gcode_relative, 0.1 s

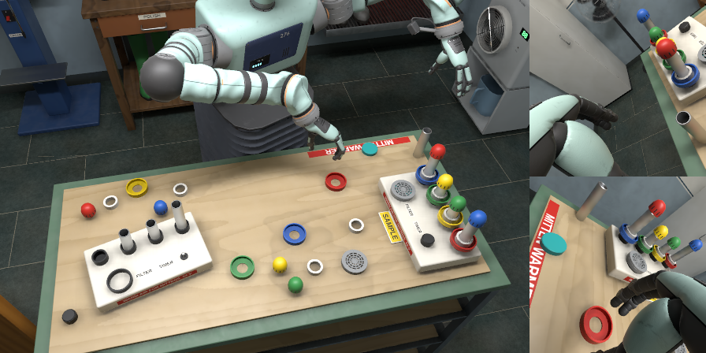R 464 -59 960, 0 0 -100, 82 57 0, 52, tips 13 7 104, 20 72 106, 6 72 105. L 514 272 1071, 0 0 -100, -100 0 0, 81, tips 13 10 103, 18 -89 104, 3 -90 105. Base. Camera 1020 -585 1806, -52 33 -79, 53 85 0

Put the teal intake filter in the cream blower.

T1 G91 G1 X1.7 Y23.2 Z-5.9 A-0.1 B0.0 C3.7 S52.7
T2 G91 G1 X0.0 Y0.4 Z-0.1
